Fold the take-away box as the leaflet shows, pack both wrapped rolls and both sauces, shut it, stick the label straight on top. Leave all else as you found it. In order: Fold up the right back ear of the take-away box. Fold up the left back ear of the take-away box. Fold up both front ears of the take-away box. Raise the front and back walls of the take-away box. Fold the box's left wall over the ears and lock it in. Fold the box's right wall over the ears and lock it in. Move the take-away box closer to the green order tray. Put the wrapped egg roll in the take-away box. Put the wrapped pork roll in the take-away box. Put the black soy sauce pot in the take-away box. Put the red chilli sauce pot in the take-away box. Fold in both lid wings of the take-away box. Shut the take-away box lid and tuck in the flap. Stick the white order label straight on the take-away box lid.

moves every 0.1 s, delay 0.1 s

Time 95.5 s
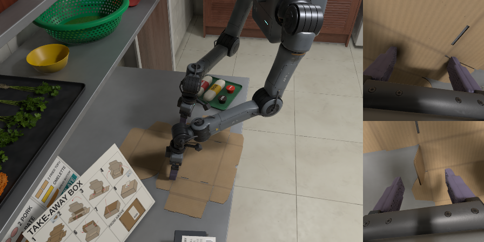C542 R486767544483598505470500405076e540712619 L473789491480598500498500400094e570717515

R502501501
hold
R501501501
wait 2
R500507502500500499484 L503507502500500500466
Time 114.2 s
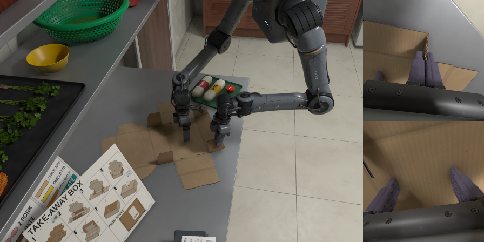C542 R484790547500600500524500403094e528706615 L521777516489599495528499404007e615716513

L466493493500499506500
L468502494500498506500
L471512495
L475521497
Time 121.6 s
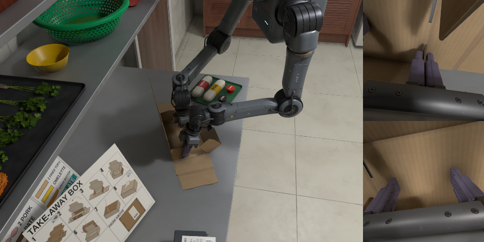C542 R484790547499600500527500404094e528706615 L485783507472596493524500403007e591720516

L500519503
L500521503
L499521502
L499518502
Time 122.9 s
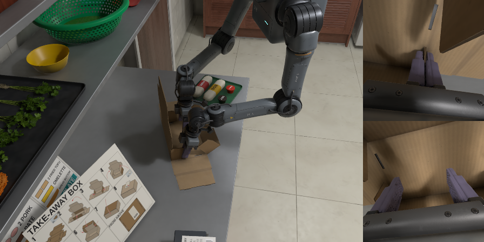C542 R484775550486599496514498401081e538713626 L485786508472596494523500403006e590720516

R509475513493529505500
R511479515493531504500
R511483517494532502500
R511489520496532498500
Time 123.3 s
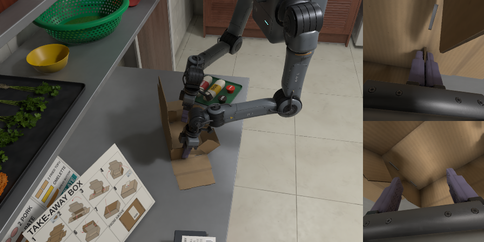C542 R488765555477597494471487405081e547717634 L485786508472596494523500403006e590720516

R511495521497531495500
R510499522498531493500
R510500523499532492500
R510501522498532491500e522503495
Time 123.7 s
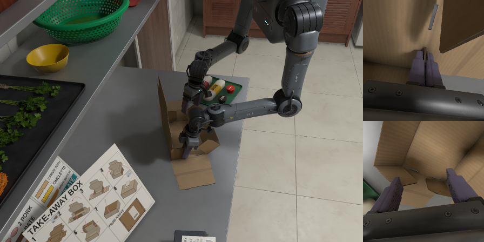C542 R493762563483599499429487431081e557719635 L485786508472596494523500403006e590720516

R510501522498531491500e522502495
R509503521499529492500e519501497
R507506517499525494500
R502512512499517495500
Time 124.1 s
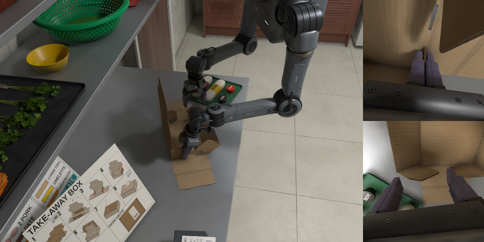C542 R498763572496600501404497471081e566720633 L485786508472596494523500403006e590720516

R497517507500510497500
R496516503500505499500
R495512502500501500497
R491505499
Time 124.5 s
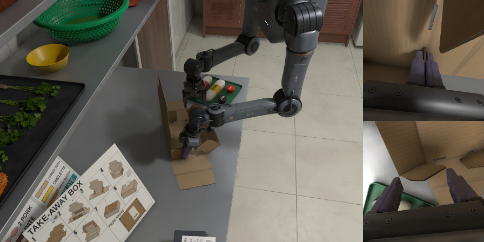C542 R498770574500600500401500485081e565720633 L485786508472596494524500403006e590720516

R486500498500500500493
R479497495
R475498494
R475502494
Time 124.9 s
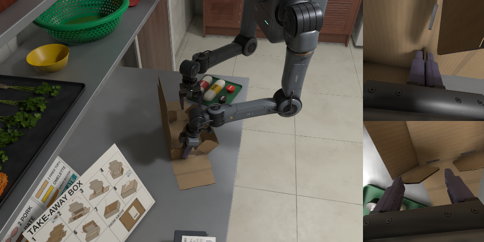C542 R491769572501600500401501485074e559718628 L485786508472596494524500403006e590720516

R478504495
R480507495
R482509495
R486509497
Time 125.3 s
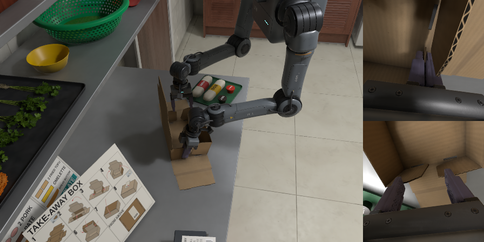C542 R481770569501600500401501485074e551716624 L485786508472596494524500403006e590720516

R490509499
R494508501
R497508501500500502500
R498508502
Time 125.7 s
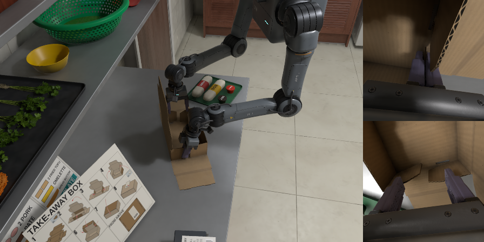C542 R478772568502600500401502485075e548715623 L485786508472596494523500403006e590720516

hold
hold
L501517502500501499520
hold
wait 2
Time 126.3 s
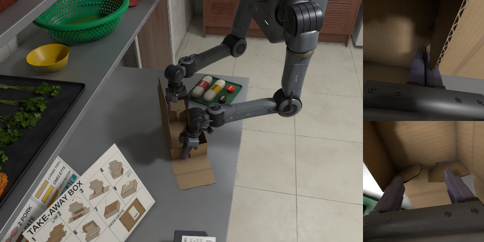C542 R478772568502600500401502485075e548715623 L485786508472596494523501403006e590720517

hold
hold
hold
hold
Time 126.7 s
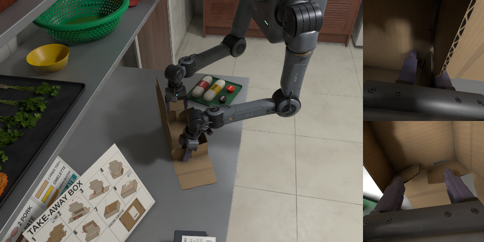C542 R476772568500600500401500485074e548716623 L485789508473596494523500403027e589720516

L500502500
L500494500
L500480500
L500465499
L503461496
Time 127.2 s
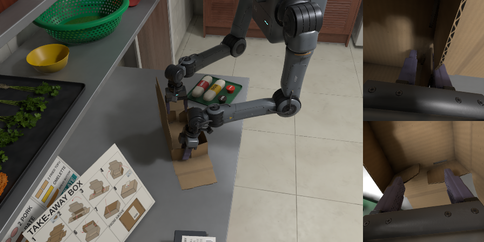C542 R476772568500600500401500485074e548716624 L485783508473596494522500403026e590720516

L508464489500500499500
L514474479500500498474
L519487469501500497500
L522499462501500496500
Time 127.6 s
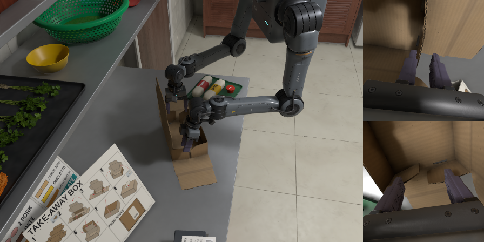C542 R476772568500600500401500485074e548716624 L488768501474596494522500403026e592720519

L522506458501500494500
L521512456502500493500
L518516457502500492500
L516520459502500490500
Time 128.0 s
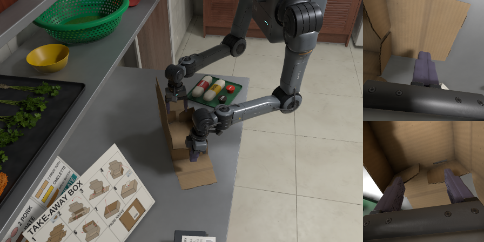C542 R476772568500600500401500485074e548716624 L497772482483599497522501403000e587720521

L513523461502500489500
L510521468502499491500
L507515478501499493500
L504509488500500496500
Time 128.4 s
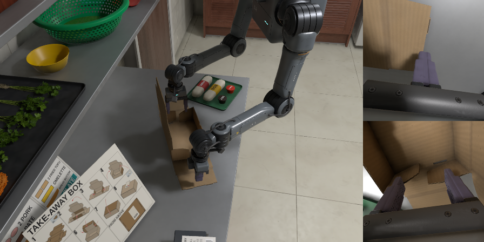C542 R476772568500600500401499485074e548716624 L501780466498600500523500403000e579719512

L502504496
hold
hold
hold
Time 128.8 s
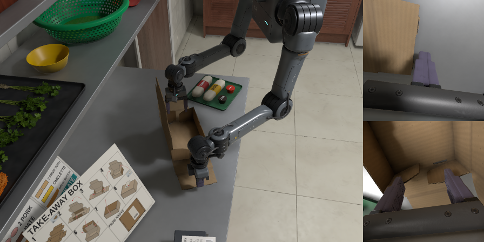C542 R476772568500600500401500485074e548716624 L502782464500600500523500403000e579719511

hold
L500500501
hold
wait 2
L504517502501499500500
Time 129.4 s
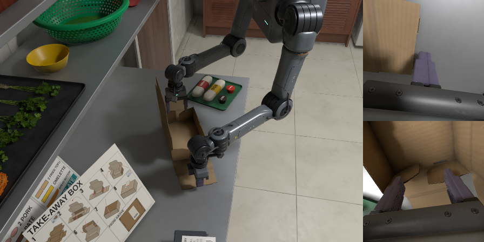C542 R476772568500600500401500485074e548716624 L501782464500600500523500403000e579719511

L506531504501498500500
L505524506
L501508506
L499501506
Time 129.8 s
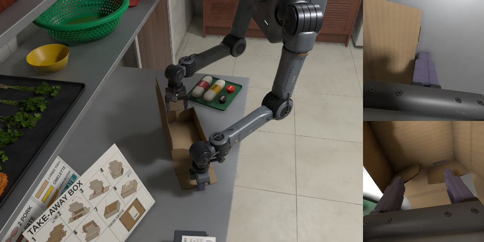C542 R476772568500600500401499485074e548716624 L503790465500600500524500403000e579719511

L499501507
L499497506500500500500
L500493504
L500491505
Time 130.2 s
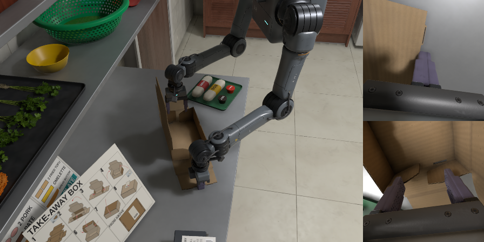C542 R476772568499600500401499485074e548716624 L502789467500600499525499403000e580719512

L499490506
L499487507
L498485509
R503508502 L498484512
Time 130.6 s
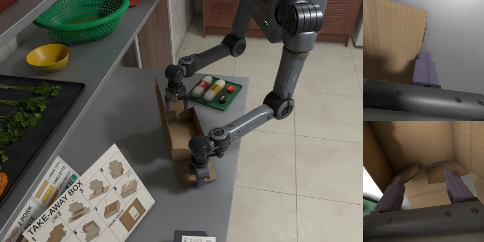C542 R476772568499600500401499485073e548716624 L502784468500600499525499403000e581719513

L497483516
L496484518
L496489516
L501503500
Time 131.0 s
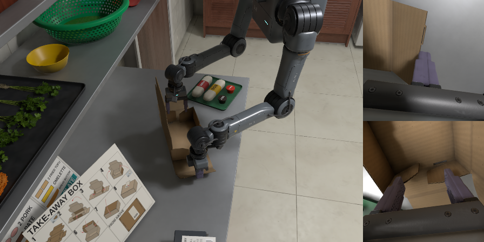C542 R476772568499600500401499485073e548716624 L501776473500600499525499403000e582719514

L506519484
L507531480
L505533485
L502522497
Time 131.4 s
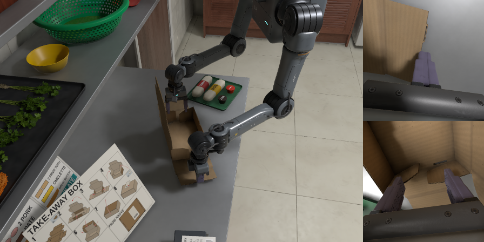C542 R476772568499600500401499485074e548716624 L502785467500600500524500403000e580719512

L499506509
L497490514
L496479515
L494473520499500504500
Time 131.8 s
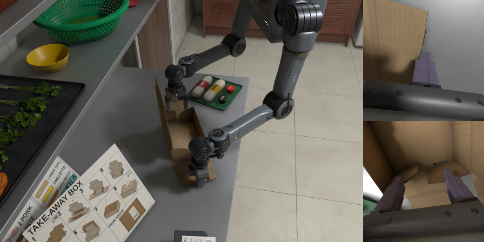C542 R476772568499600500401499485073e548716624 L502785469500600500524500403000e581719513

L491471523498500507500
L490470526498500509500
L489470526498500511520
L490473524498500512500
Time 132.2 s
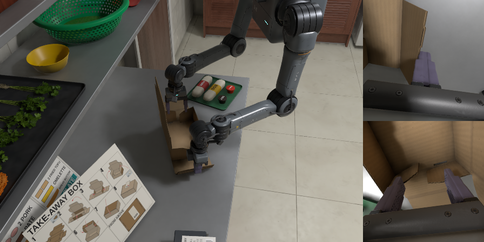C542 R476772568499600500401499485073e548716624 L498772479489599497524499403000e587720520

L489476522497500511540
L489479522497500510500
L489483523498500509540
L490490524498500508530
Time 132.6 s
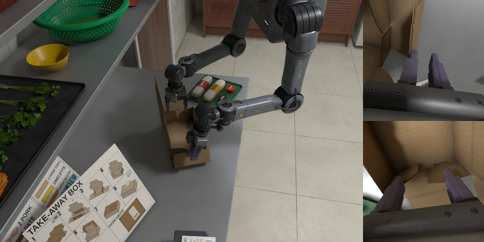C542 R476772568500600500401500485074e548716624 L494762488473596493524500403037e594720522

L490495524498500507533
L491501523499500506500
L491504523499500506514
L492508521499500505500
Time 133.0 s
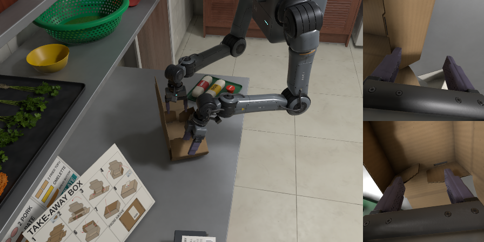C542 R476772568500600500401499485074e548716624 L490760499464593491524500403084e599719516

L493510519499500504500
L494512517499500503500
L495514514499500503500
L495516510
